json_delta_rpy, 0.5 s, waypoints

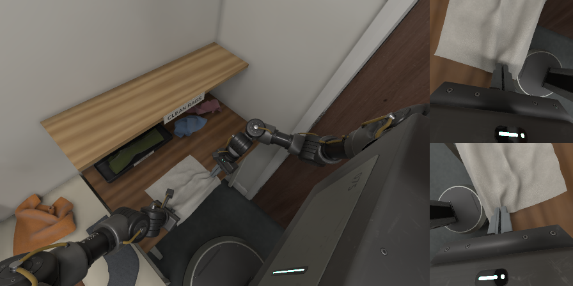R 420 -192 36, 14 47 -87, 98 -18 6, 2. L 427 47 35, 11 -43 -89, -99 -13 -6, 2. Camera 224 172 868, 30 -49 -82, -73 -67 13

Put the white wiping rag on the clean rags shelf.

{"right": {"position": {"x": 69.2, "y": -0.9, "z": 192.1}, "rotation": {"roll": -3.2, "pitch": -33.6, "yaw": 2.4}, "grip": 0.01}, "left": {"position": {"x": 63.5, "y": 0.2, "z": 193.3}, "rotation": {"roll": -0.9, "pitch": -33.5, "yaw": 1.0}, "grip": 0.00}}
